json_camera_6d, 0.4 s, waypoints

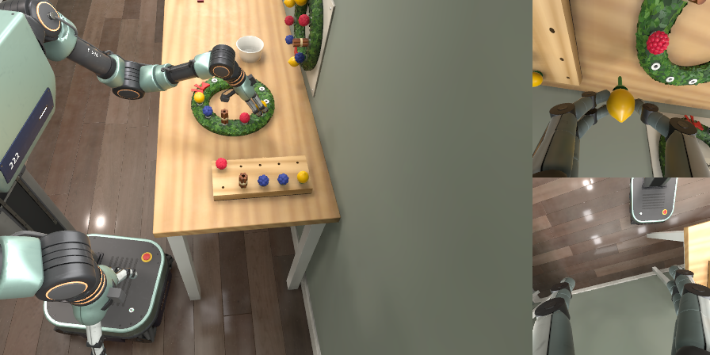R -278 246 667, -7 56 82, 9 -82 57, 126, tips 0 -75 146, 12 74 147, -12 74 147. L -21 -242 1225, 44 37 82, -30 -80 52, 30, tips 0 24 144, 12 -23 146, -12 -22 146. Base. Camera 1048, 6 -56 -82
{"right": {"position": [-0.278, 0.246, 0.667], "rotation": [-0.994, -0.107, -0.006, 0.085, -0.821, 0.565], "gripper": 0.126, "thumb": [0.000, -0.075, 0.146], "index": [0.012, 0.074, 0.147], "middle": [-0.012, 0.074, 0.147]}, "left": {"position": [-0.021, -0.242, 1.225], "rotation": [-0.846, 0.476, 0.242, -0.301, -0.799, 0.521], "gripper": 0.030, "thumb": [0.000, 0.024, 0.144], "index": [0.012, -0.023, 0.146], "middle": [-0.012, -0.022, 0.146]}, "base": [0.000, 0.000, 0.000]}

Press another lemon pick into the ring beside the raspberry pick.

{"right": {"position": [-0.278, 0.246, 0.667], "rotation": [-0.994, -0.107, -0.006, 0.085, -0.820, 0.566], "gripper": 0.126, "thumb": [0.000, -0.075, 0.146], "index": [0.012, 0.074, 0.147], "middle": [-0.012, 0.074, 0.147]}, "left": {"position": [-0.043, -0.273, 1.255], "rotation": [-0.832, 0.514, 0.210, -0.360, -0.787, 0.501], "gripper": 0.015, "thumb": [0.000, -0.004, 0.132], "index": [0.012, 0.001, 0.138], "middle": [-0.012, -0.001, 0.138]}, "base": [0.000, 0.000, 0.000]}
